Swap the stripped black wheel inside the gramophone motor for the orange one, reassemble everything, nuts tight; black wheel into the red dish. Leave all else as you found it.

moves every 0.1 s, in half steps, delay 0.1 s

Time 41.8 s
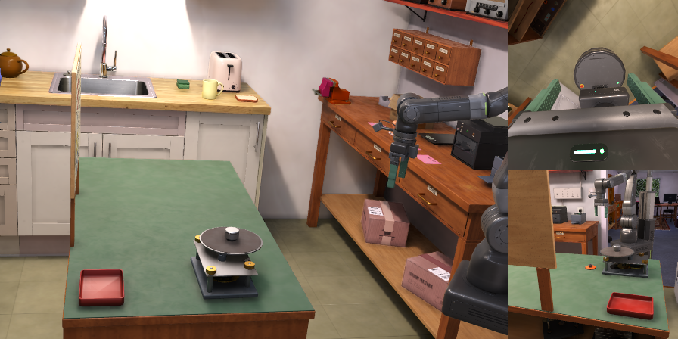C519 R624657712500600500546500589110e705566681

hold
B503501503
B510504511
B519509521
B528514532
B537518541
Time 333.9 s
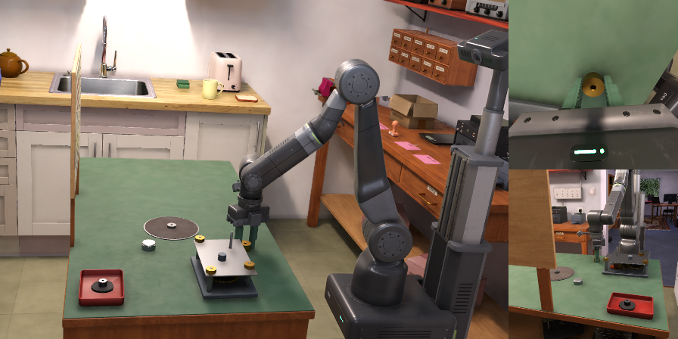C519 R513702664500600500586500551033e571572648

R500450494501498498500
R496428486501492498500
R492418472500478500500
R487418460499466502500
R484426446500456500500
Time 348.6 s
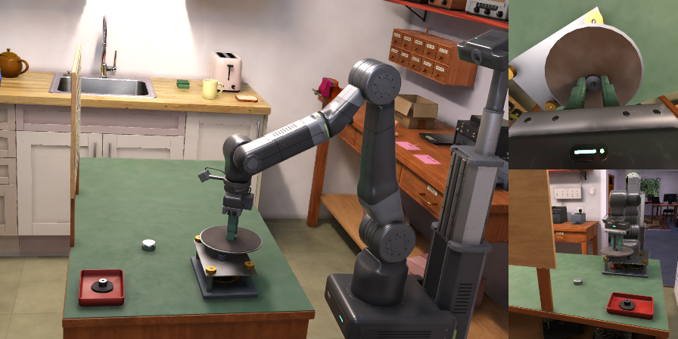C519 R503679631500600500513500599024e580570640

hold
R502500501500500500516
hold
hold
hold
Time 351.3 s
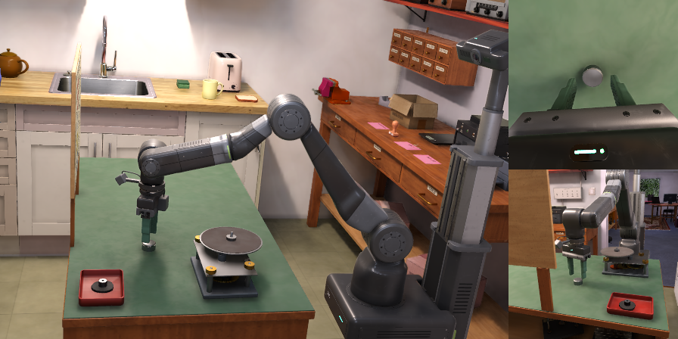C519 R447694652500600500513500599055e531598642

hold
hold
hold
R503498497
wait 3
R503510500
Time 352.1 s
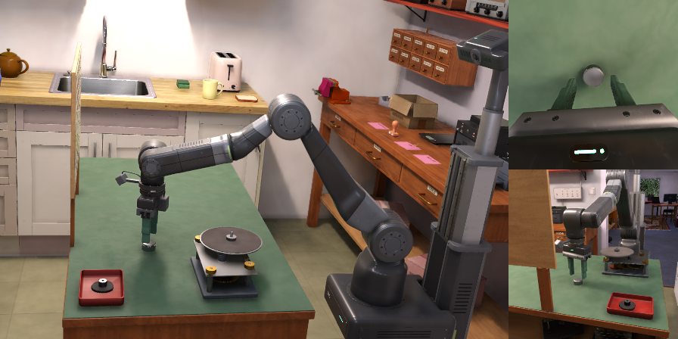C519 R447694651500600500513500599055e532597642

R501522498
R501526498
R501524498
R503520500
R502516501
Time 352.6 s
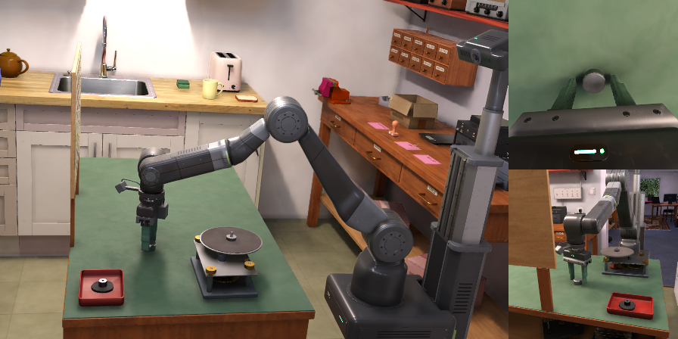C519 R447700651500600500513500599055e530599642

R502508501
hold
hold
R503498500500498500467
hold
hold
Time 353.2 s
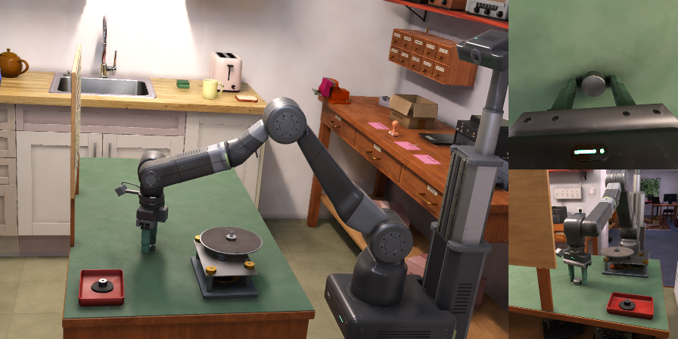C519 R447702651500600500513500599055e529600642

hold
hold
R501498498
hold
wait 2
R502486501
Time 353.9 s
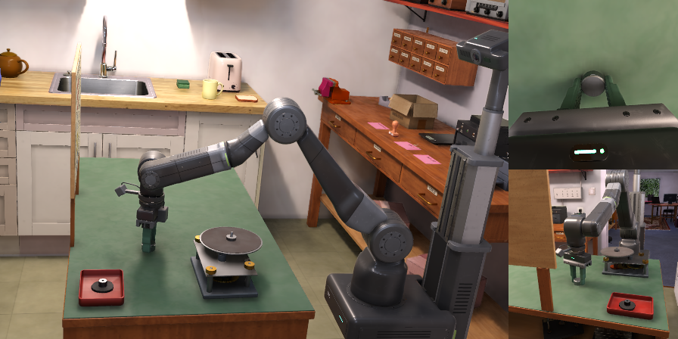C519 R447702651500600500512500599036e529600642

R504472498500502500500
R517448493
R532432488
R554428481
R572434475
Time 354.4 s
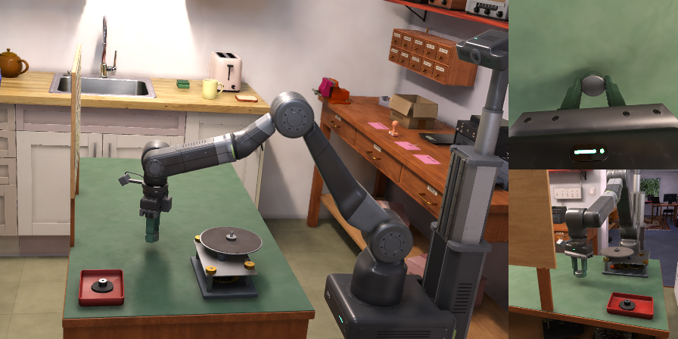C519 R450691650500600500513500599036e535594642

R583442472
R587450467
R588456466
R590462467
R593466467
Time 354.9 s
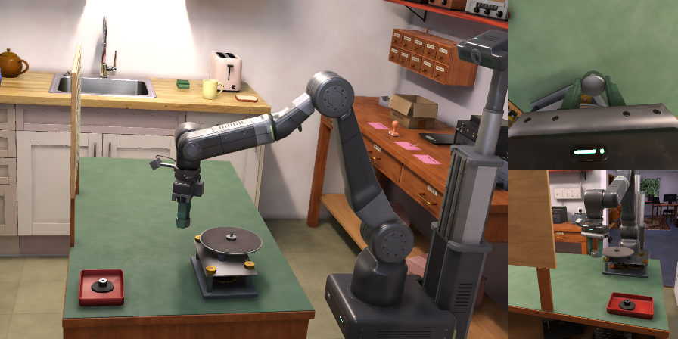C519 R472676642500600500513500599036e557579640

R594472465
R593480467
R586488469
R565500477
R542510486
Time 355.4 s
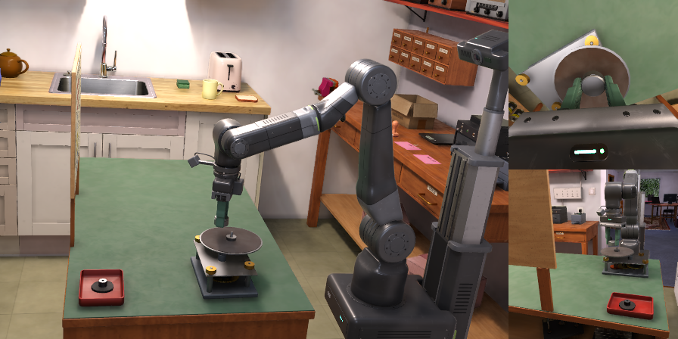C519 R497670633500600500513500599036e580570641

R519508493
R504502498
hold
hold
hold
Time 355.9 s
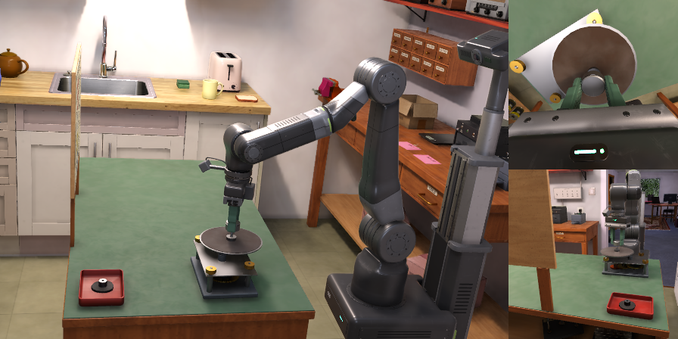C519 R503672631500600500513500599036e584569641

hold
hold
R502500501
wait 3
R502500501
R502504501
R502508501
R500510500
R502510501
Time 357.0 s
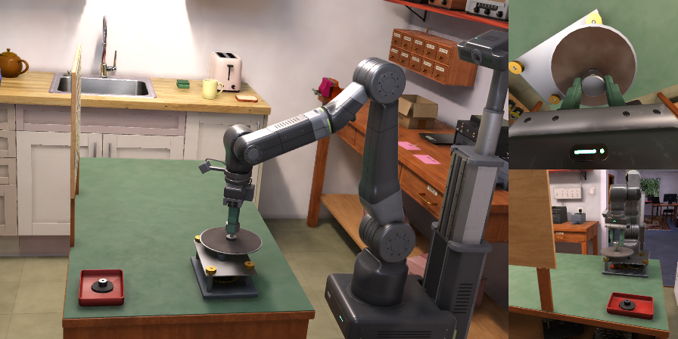C519 R503673631500600500513500599036e583569641

R502508501
R502508501
R503510500
R503510500
R502508501
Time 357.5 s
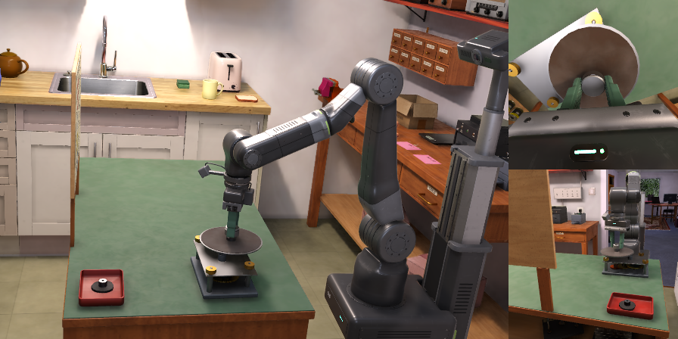C519 R503676631500600500513500599036e582570640

R500506500
hold
hold
R502500501500500500515
hold
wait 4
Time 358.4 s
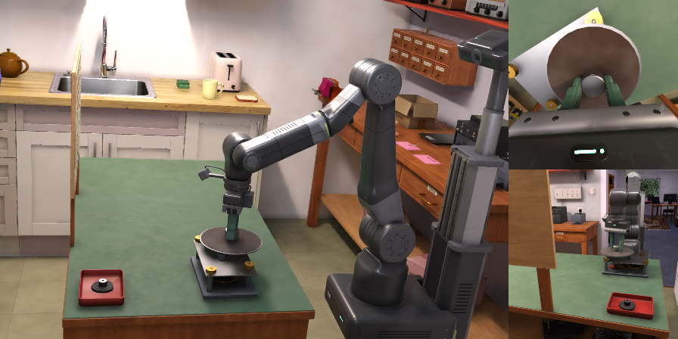C519 R503677631500600500513500599036e581570640

hold
hold
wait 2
R501478498500500500529
R503454500
R507428501
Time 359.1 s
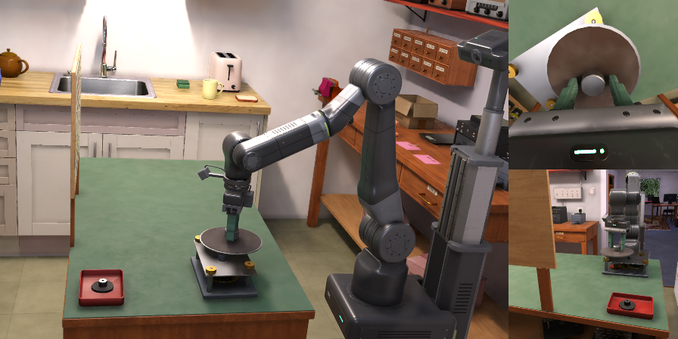C519 R503676631500600500513500599051e582570640

R513412503
R527408505
R542418507
R542440507
R533464505
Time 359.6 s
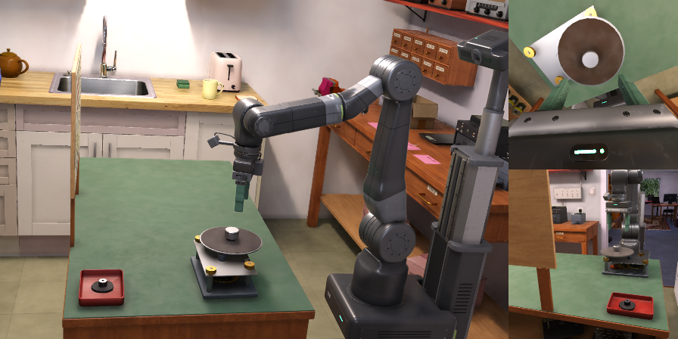C519 R508653632500600500513500599080e596567645

R519484503
hold
hold
hold
R500500500
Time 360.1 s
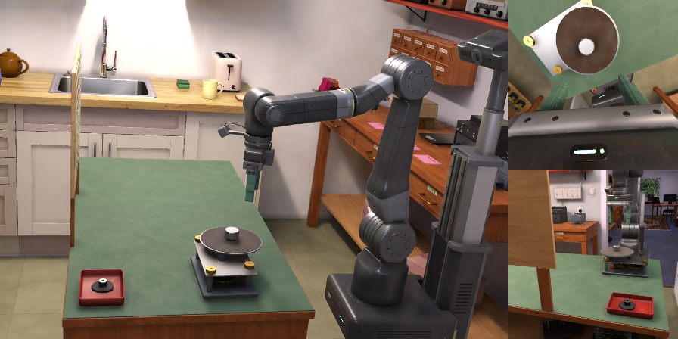C519 R513649633500600500513500599080e601566647

hold
hold
hold
hold
hold
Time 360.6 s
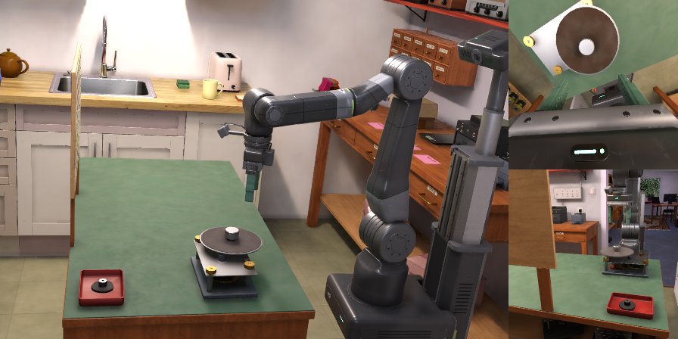C519 R513649633500600500513500599080e601566646

hold
hold
hold
hold
hold
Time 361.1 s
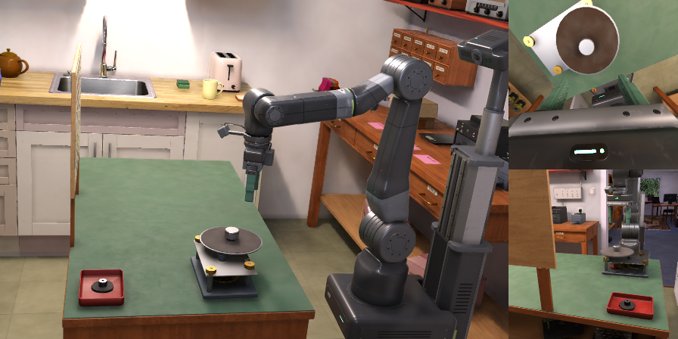C519 R513649633500600500513500599080e601566646

done
